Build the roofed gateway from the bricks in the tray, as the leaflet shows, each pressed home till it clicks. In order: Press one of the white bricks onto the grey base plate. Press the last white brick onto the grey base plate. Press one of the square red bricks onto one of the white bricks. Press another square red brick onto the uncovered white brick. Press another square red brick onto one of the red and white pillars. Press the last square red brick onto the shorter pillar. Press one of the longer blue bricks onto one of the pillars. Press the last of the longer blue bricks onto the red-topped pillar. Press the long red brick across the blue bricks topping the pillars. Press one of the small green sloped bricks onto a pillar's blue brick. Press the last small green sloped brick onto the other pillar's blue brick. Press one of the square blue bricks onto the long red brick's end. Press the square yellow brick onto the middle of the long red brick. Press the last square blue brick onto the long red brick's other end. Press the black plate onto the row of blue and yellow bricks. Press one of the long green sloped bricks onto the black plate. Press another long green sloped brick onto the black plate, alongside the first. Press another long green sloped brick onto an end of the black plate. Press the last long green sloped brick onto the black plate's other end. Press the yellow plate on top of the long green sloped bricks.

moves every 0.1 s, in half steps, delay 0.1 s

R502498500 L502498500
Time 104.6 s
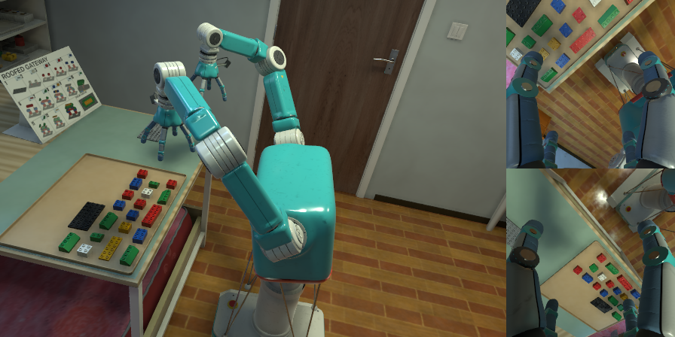C534 R479650590500600500488500401126t500427623i572500623m500572623r428500623e536624625 L459656505501600500512500599126t500573623i573500623m500427623r427500623e499621448

R502494500e495504505 L502494500
R504482499e482508515 L504482499e486500492
R504470499e477502518 L504468499500500502500e478494490
R504460499500500502500e477492516 L502458498e480484491
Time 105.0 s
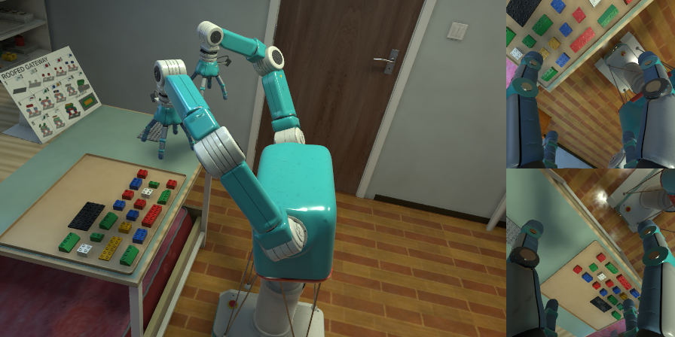C534 R479648590499600500488500401126t500427623i572500623m500572623r428500623e534624626 L460653505501600500512500599126t500573623i573500623m500427623r427500623e498620447

R506450499e477484510 L504450499e486476499
R504440499e480474502 L504440499e489474504
R502444500e491464496 L502444500e491472506
R502452500e499460496 L500452498e494470503
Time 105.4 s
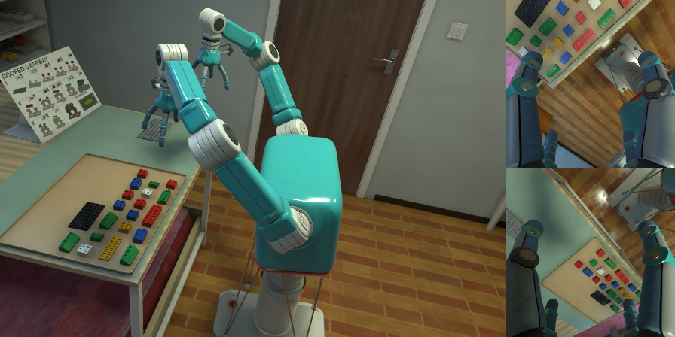C534 R479637590499600500488500401126t500427623i572500623m500572623r428500623e529621628 L460642505500600500512500599126t500573623i573500623m500427623r427500623e494616447

R502456500e504458497 L502456500e496468503
R502456500e503458495 L502456502e496468503
R500456500e503458495 L502456500e496468503
R500456500e503458495 L502456498e496468503
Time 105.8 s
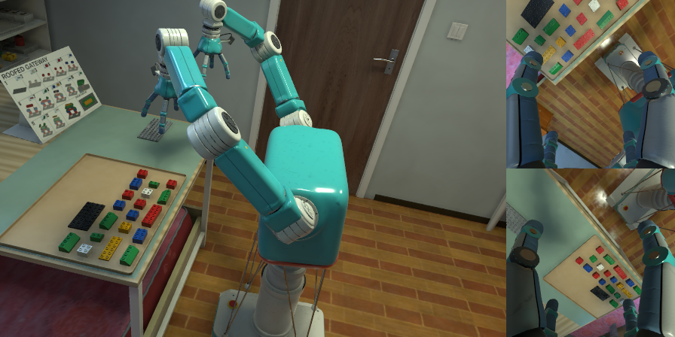C534 R479627590499600500488500401126t500427623i572500623m500572623r428500623e530612627 L460633505500600500512500599126t500573623i573500623m500427623r427500623e493609448

R502460500e502460498 L502460500e496470501
R502458500e502460498 L500458500e496468503
R502458500e502460498 L500458500e496468503
R502458500e502460498 L502458500500498500500e496468503
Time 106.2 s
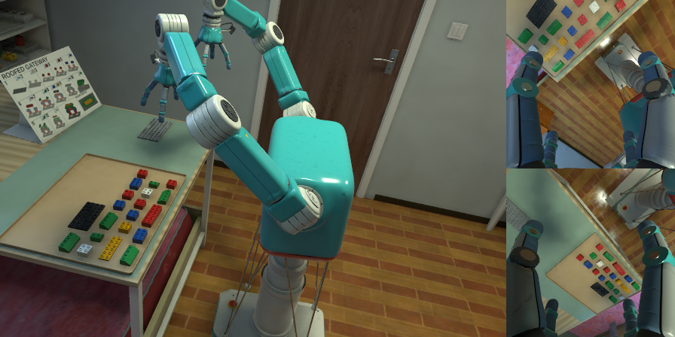C534 R479618590499600500488500401126t500427623i572500623m500572623r428500623e530603627 L460624505500600500512500599126t500573623i573500623m500427623r427500623e493602448

R500460500e502460498 L502460500e494470503
R500458500e502460498 L500458500e494470503
R500462500e502460500 L500462500e492472501
R500472500500500498500e503464504 L500472500e489476498
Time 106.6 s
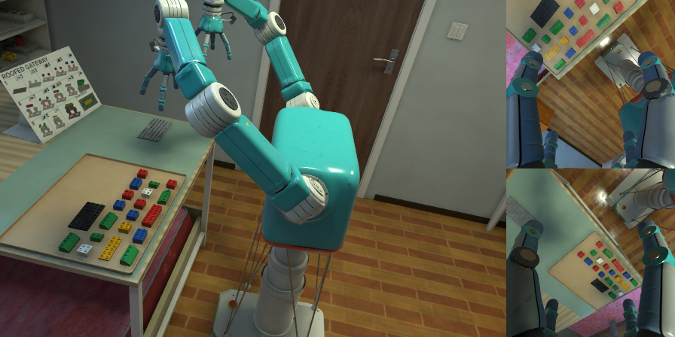C534 R479610590499600500488500401126t500427623i572500623m500572623r428500623e531594626 L459616505500600500511500599126t500573623i573500623m500427623r427500623e492595449

R500482500e500476502 L500484500e489490498
Le492502499
R502498500 L502496500500500498500
L502496500
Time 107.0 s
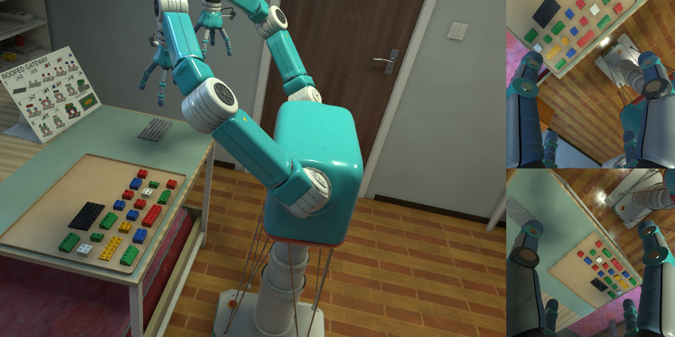C534 R479608590500600500488500401126t500427623i572500623m500572623r428500623e531589626 L459614505500600500512500599126t500573623i573500623m500427623r427500623e490593449

hold
hold
B500500502
B499500510
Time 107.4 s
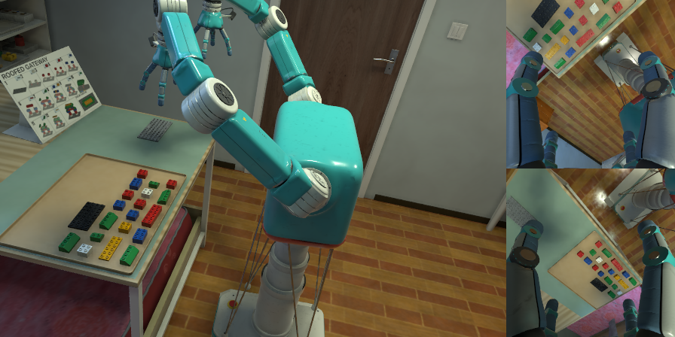C534 R479608590500600500488500401126t500427623i572500623m500572623r428500623e531589626 L459614505501600500512500599126t500573623i573500623m500427623r427500623e490593449

B498500524
R504496497 B498500538
L503496495 B497502548
R498498498 B497503557
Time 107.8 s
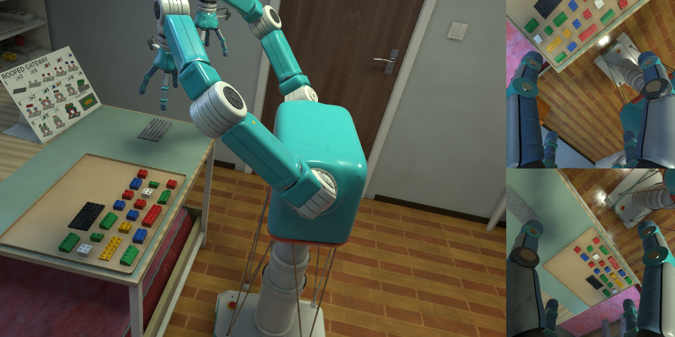C534 R474607583500600500495500400126t500427623i572500623m500572623r428500623e525589624 L461613498501600500504500600126t500573623i573500623m500427623r427500623e494593445

B496504567
R500496498 L502496498 B496506573
B496509577
B496511580
